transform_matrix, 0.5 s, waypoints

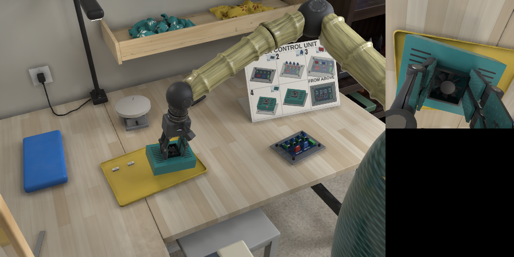R 752 102 136, 17 8 -98, 38 91 14, 49. Camera 22 687 958, 57 -54 -62, -70 -71 -4
matrix: -0.908 0.383 0.169 0.752 0.399 0.914 0.076 0.102 -0.126 0.137 -0.983 0.136; gripper: 0.049

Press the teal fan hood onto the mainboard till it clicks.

matrix: -0.903 0.299 0.309 0.637 0.342 0.935 0.094 -0.051 -0.261 0.191 -0.946 0.160; gripper: 0.040
